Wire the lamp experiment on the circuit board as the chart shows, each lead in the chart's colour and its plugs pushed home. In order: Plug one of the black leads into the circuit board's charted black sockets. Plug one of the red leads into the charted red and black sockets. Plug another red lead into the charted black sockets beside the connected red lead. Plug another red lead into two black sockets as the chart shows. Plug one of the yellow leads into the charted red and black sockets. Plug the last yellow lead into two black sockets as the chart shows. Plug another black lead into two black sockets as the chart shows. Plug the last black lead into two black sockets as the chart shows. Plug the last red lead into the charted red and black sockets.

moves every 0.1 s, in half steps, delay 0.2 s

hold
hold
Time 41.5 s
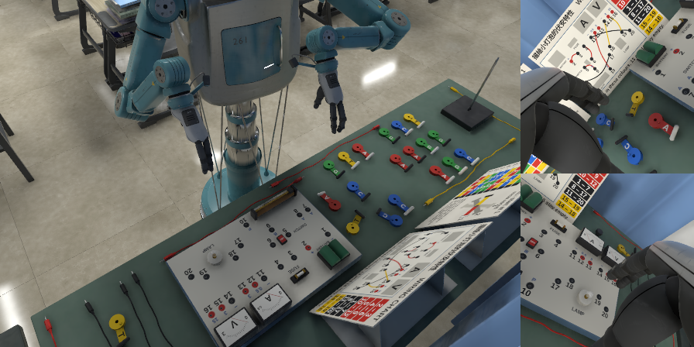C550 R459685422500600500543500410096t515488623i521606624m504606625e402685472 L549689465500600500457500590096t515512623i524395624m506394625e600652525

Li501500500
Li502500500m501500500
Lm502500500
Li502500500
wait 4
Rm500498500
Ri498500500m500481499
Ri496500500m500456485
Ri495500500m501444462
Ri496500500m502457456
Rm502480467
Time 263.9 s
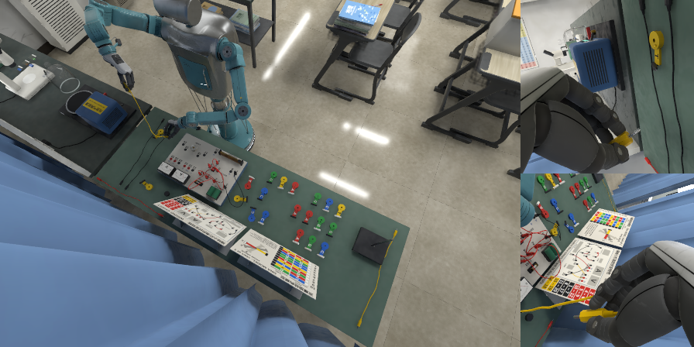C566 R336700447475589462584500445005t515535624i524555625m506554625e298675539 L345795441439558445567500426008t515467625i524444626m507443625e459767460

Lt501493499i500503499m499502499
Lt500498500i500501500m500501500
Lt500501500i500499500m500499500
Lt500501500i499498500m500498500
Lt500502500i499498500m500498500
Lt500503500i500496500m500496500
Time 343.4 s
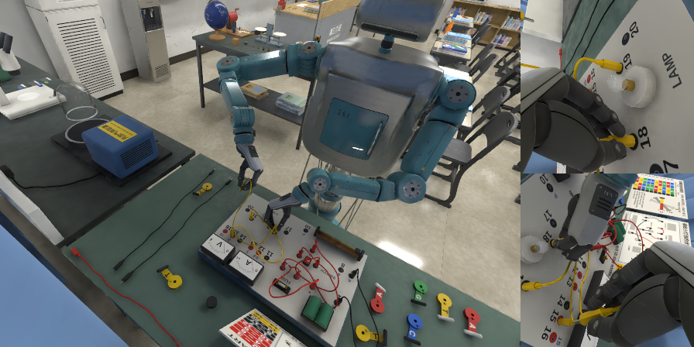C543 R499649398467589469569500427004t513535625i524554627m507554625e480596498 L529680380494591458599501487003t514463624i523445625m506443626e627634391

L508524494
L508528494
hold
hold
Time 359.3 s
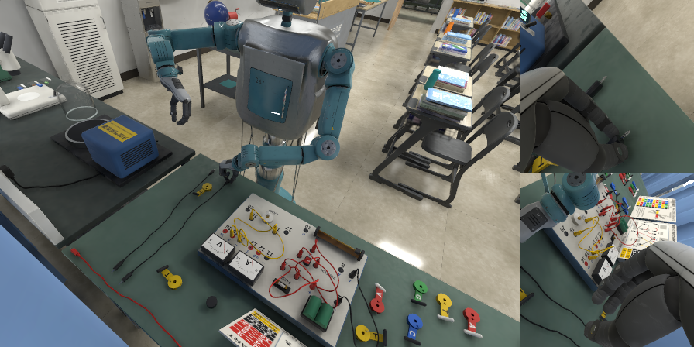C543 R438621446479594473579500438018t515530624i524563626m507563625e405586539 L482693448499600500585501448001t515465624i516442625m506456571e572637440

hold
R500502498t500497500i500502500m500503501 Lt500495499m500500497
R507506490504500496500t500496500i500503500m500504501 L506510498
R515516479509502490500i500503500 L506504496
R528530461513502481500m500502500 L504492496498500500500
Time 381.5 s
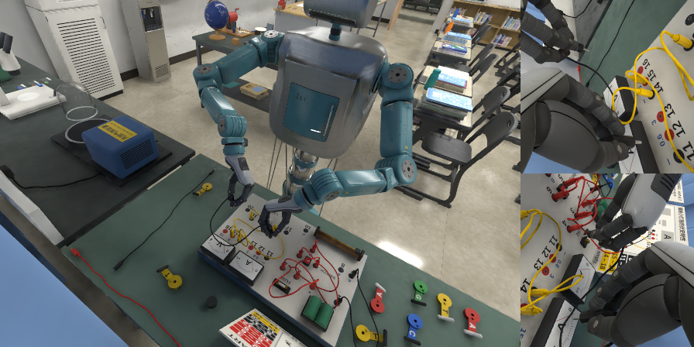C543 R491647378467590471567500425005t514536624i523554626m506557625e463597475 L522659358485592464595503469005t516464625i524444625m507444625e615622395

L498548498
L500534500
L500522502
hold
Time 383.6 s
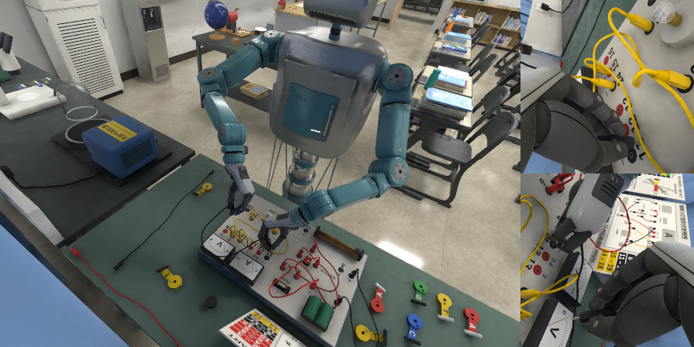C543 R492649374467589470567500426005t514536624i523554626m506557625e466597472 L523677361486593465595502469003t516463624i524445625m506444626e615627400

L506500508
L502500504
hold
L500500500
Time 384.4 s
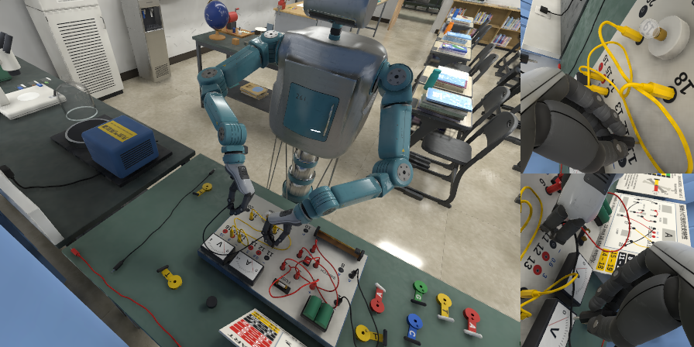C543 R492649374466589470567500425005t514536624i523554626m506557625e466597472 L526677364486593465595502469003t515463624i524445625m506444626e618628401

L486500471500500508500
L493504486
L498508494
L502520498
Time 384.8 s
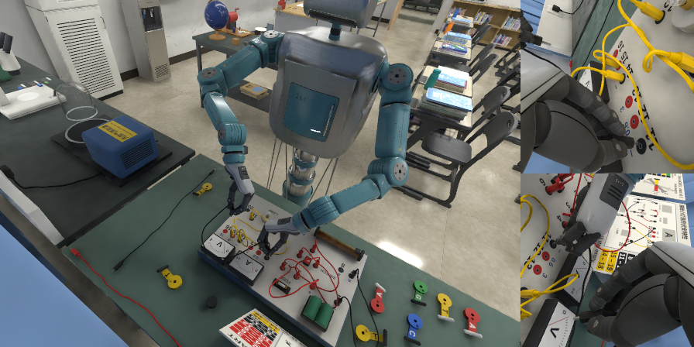C543 R492649374466589470567500425005t514536624i523554625m506557625e466597472 L522676355480592465595508469003t515462624i524445625m506444626e613627400

L504530500
L508538500
L506534498
L508530498
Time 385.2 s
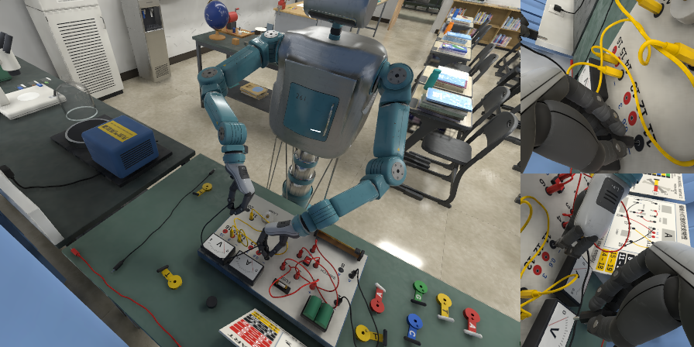C543 R492649374466589470567500425005t514536624i523554625m506557625e466597472 L522679355479591465594509469003t515462624i524445625m506444626e612627400

L506526498
hold
hold
hold
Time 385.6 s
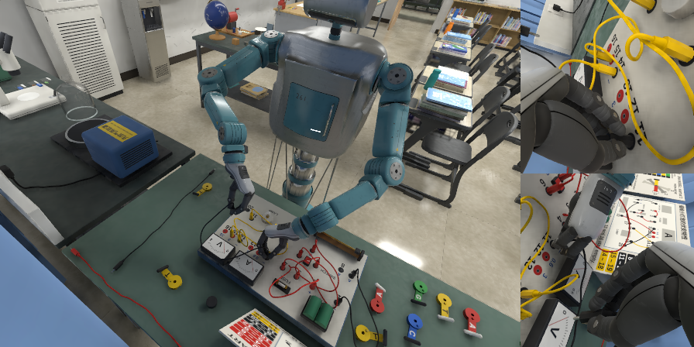C543 R492649374466589470567500425005t514536624i523554626m506557625e466597472 L522681355479591465594510469002t514462624i524445625m506444626e611628401

L504512500500500498500t501490497i499505498m500506497
L502504500500500500500t500499500i500501500m500501500
L500502500t500501500i500499500m500499500
R500500502 L500500500t500501500i500498500m500499500
R505506512 L500498500t500502499i500498499m500498499
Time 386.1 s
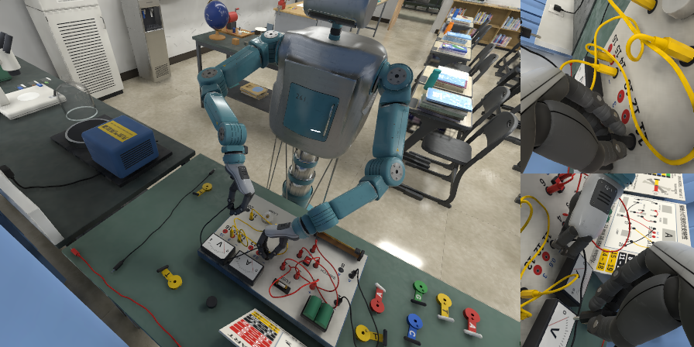C543 R492649374466589470567500426005t514536624i523554626m506557625e466598471 L522681355478591465594510469004t515463624i525444626m506443626e612628401

R512514531 L500496500t500502500i500497500m500497500
R525524561502500498500e474512537 L502492502t500506500i500493500m500493499
R535534586504500494500 L504484504i499494500
R541542598504500494500 L507468510t501504500i499496500m501497499
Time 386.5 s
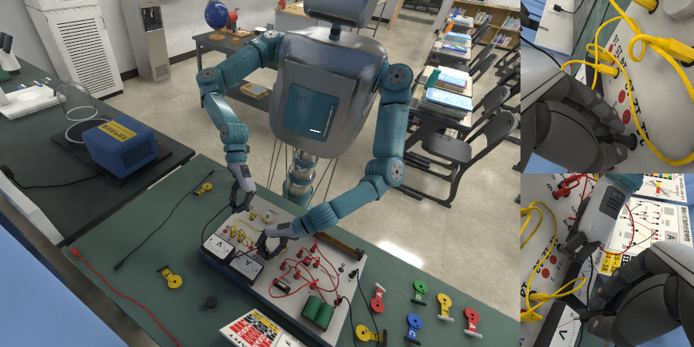C543 R494651378467589470567500425005t514536624i523554625m506557625e465599474 L522680355478591465594510469010t514465624i525441625m506440626e612628401

R539546596504500494500 L511452519i499499500
R532552574504500494500 L516432531
R521556549504500496500 L522420543498500500500m500501500
R511558525 L527420562496500496500
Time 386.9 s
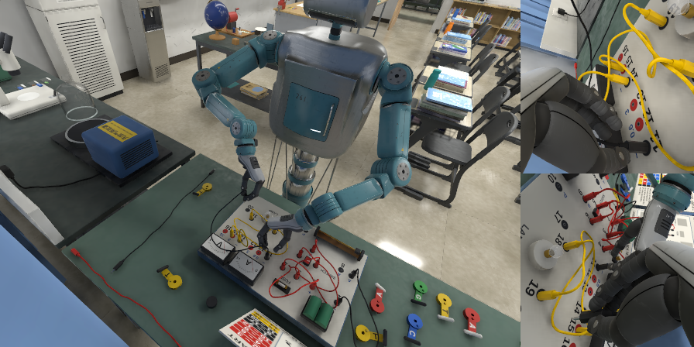C543 R502660399470591472567499425005t514536624i523554625m506557625e459605486 L524672358479591464594510469019t515470624i524436625m506436625e616627400

R504556508 L528428576494500494500
R500542500 L527442586492500492500
R500526498 L526456585492500492500
L517470565494500494500
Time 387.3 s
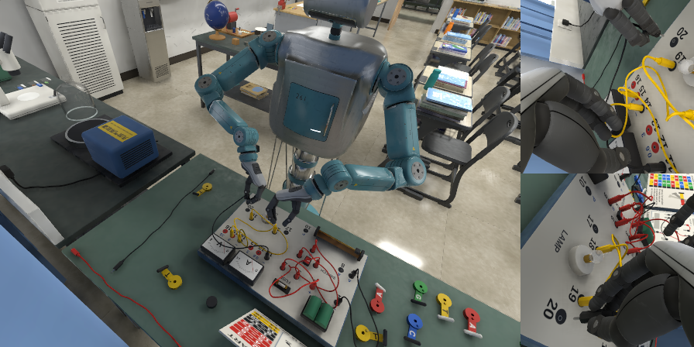C543 R504672404471592474567500425005t514536624i523554625m506557625e460612490 L529655372481590460595506469018t515470624i524436625m506437625e627625399

L510482539496500494500
L505492518
hold
hold
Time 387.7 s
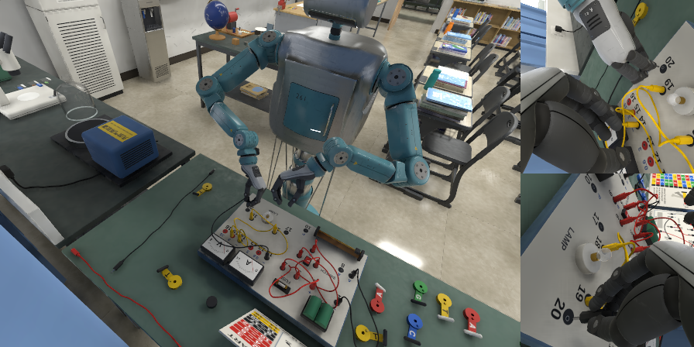C543 R504675403471592474567500425005t514536624i523554625m506557625e461614490 L533649384485589456595500469018t515470624i524436625m506437625e630626400

hold
R498506500502500496500t501510497i499495498m500496498
R496510500502500494500
R496510500
R498510500500500498500
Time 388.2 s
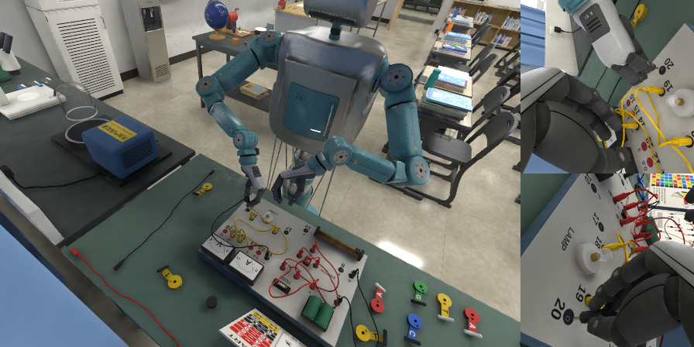C543 R504675403472593474567499425005t514536624i523554625m506557625e461614490 L533649384486589457595500469018t515470624i524436625m506437625e630626400

R500510500
R500508500
R500506500
R500506500
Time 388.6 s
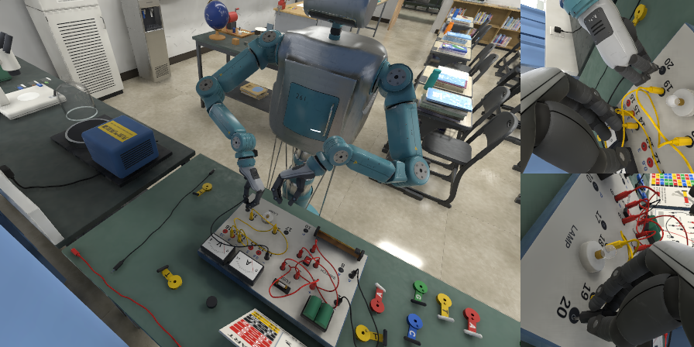C543 R504677403474593475567498425005t514536624i524554625m506557625e461614491 L533649384486589457595500468018t515470624i524436625m506437625e630626400

hold
hold
hold
R498508502t501515494i499493497m499493497
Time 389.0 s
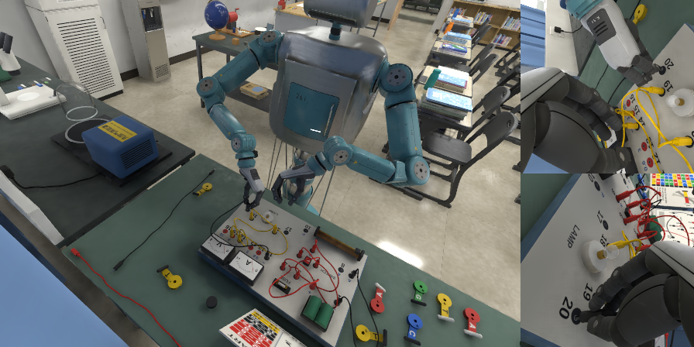C543 R504678403474593475567498426005t514536624i524554625m506557625e461615491 L533649384486589457595500468018t515470624i524436625m506437625e630626400

R498514502t502521492i498490496m499490496
R498516504
R498514504
R498514502
R496516502m500489495
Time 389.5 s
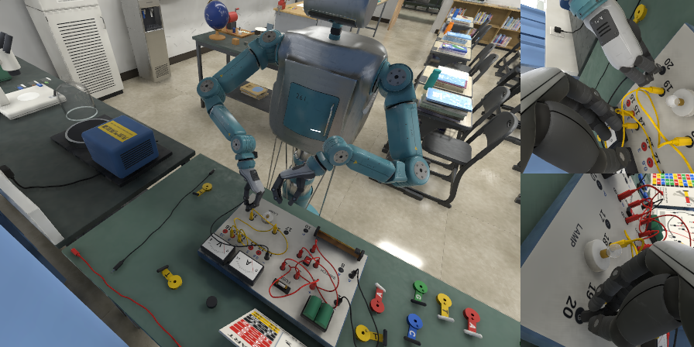C543 R504679403474593474567498426003t514537624i524553625m506557625e462615491 L533649384486589457595500468018t515470624i524436625m506437625e630626400

R496518504
R496522504
R496524506
R496526506
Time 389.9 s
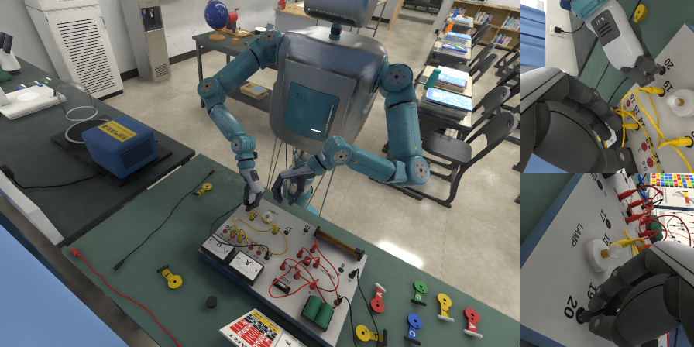C543 R504680403474593474567497426003t513537624i524553625m507557625e462616491 L533649384486589457595500468018t515470624i524436625m506437625e630626400

R494528506
R496522504
hold
hold
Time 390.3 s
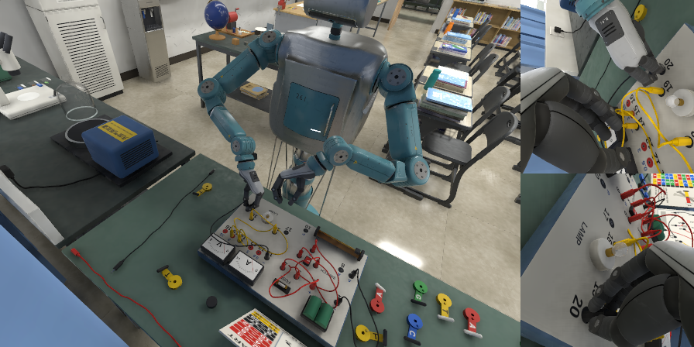C543 R504681404475593473567497426003t513537624i524552625m507557625e462616492 L533649384486589457595500468018t515470624i524436625m506437625e630626400

Lt500501501i500498501m500501500
Lt499510503i499488503m499508494
Lt500525502i498473502m499518477
Lt500535499i495466499m499518462
Lt501532497i496470496m501510460
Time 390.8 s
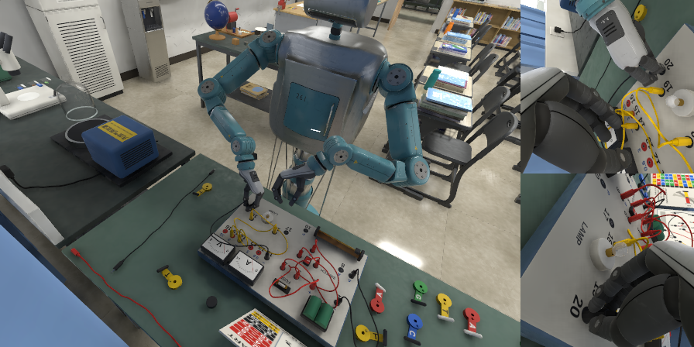C543 R504681404474593473567497426003t513537624i524552624m507557625e462617492 L533649384486589457595500468024t515475626i523429627m506441622e630626400

Lt500522497i494483496m501504474
hold
Lm500500494
R496522504
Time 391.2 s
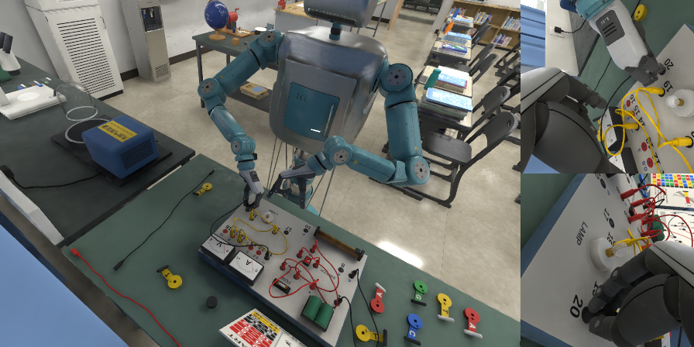C543 R504681404474593473567497426003t513537624i524552624m507557625e462617492 L533649384486589457595500468069t515510624i518396624m506457579e630626400

R496518502t502511497i499496499m499494498 Lt500495501i499505501
R498508502502500500500t500501500i500499500m500499500e498496498 Lt500489501i499511501
R498504500500500500500t500499500i500501500m500501500e496496498 Lt500484501i499511501
R500502500t500499500i500502500m501502500 Lt500487500i500513500
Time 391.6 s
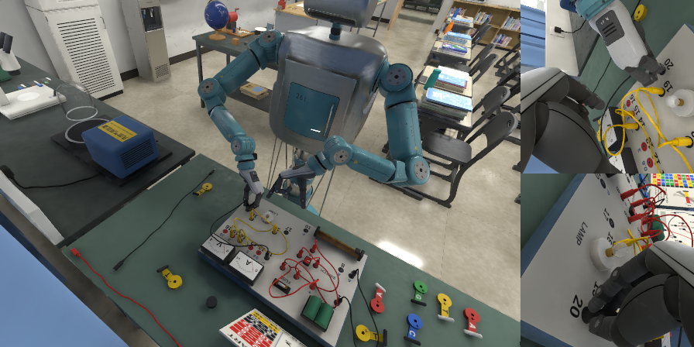C543 R504681404474593474567497426003t513536624i524552625m506557625e462617492 L533649384486589457595500468067t515510624i515398625m506456574e630626400

R500498500t500499500i500503500m500502500 Lt500488500i500512500
R498496500t500498500i500503500m500503500 Lt500487500i500512500
R500494500t501495500i501509500m500505499 Lt500486500i500512500
R502488502t502495500i500510500 Lt500488500i500512500
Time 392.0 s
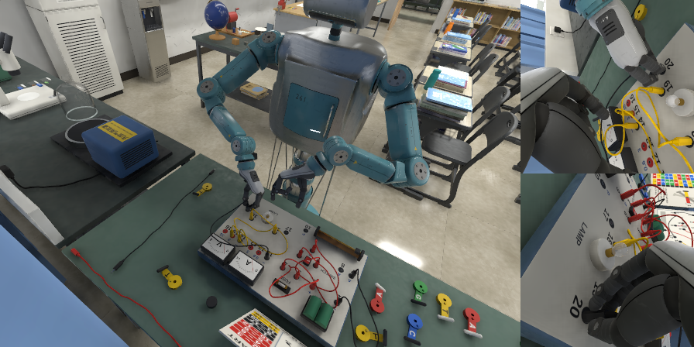C543 R504681404474593474567497426008t513534624i524555625m507560626e462616491 L533649384486589457595500468043t515493624i515414625m506456574e630626399

R506474506t502498500i500507500m500502500 Lt500490500i500512500
R509458511 Lt500492500i500505500
R515438517i499500500 L495500510504502498500t500497500i500505500
R517420523 L489498523510504497500t500497500i500504500
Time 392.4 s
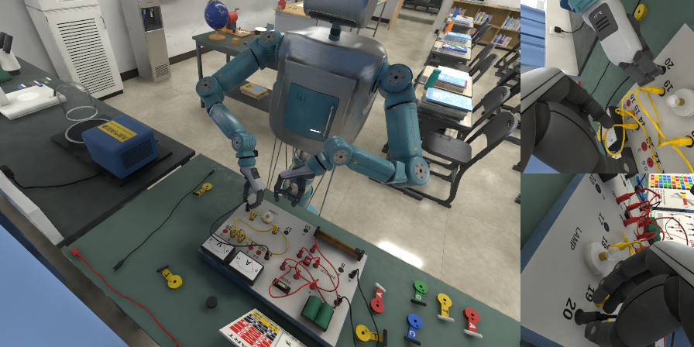C543 R505677405474593473567497426019t514530624i524564625m507564625e461615492 L533649384486589457595500468022t515479624i515428625m506456574e630626399

R505408526500496500500 L476496545520506493500t500501500i500502500
R481404525502494500500 L460494574531510486500t501494499i501507499m500500499
R455406522504492500500 L449490593539514482500t500498500i500501500m501500500
R435408521504490500500 L447490597543516482500t500496499i500505499
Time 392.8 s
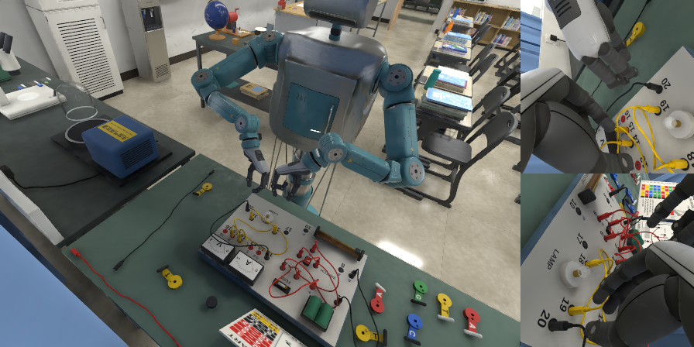C543 R506659410475593473568497427018t515530624i523564625m507563625e456609494 L529649391488594468594500465017t515476624i515431626m506456574e626626399

R425410518504488500500 L455492584537514484500t501492498i501509498m500500497
R421410516504488500500e472428545 L471494559527510489500t500501500i500499500m499500500
R423412516502488500500e480438541 L484498531514504495500i499496501
R429416514502490498500e486452535 L493500512m500500502
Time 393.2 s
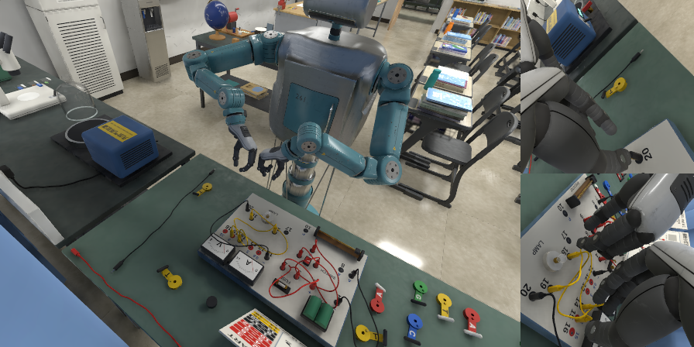C543 R493639414476593473574499432018t515530624i523564625m507563625e448594501 L519647412498600495589499455007t516470623i516439624m507456572e608626400

R443432511502492498500 L498500502502500500500t500502501
R460454508502494500500 L500500498
R478476505
hold
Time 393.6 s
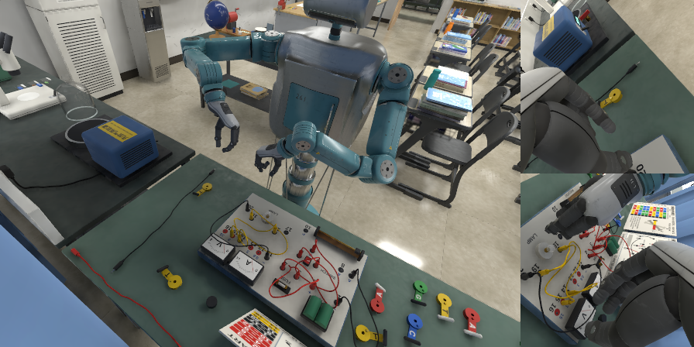C543 R479622417479594472578499438018t515530624i523564625m507563625e444583509 L518647414500600500589500454014t515474624i515433626m506456574e604626401

R498500500
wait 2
R500500500
B500499500
B500493500
B499482500
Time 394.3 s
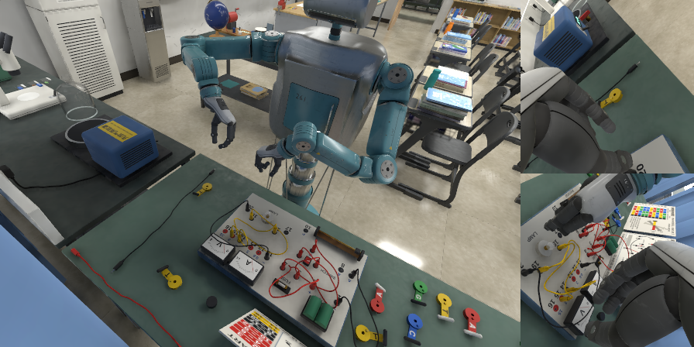C543 R477621417479594473579500438018t515530624i523564625m507563625e444582510 L518647414500600500589500454014t515474625i515433626m506456574e604626400

B499470500
B498459500
B498451500
B498444501
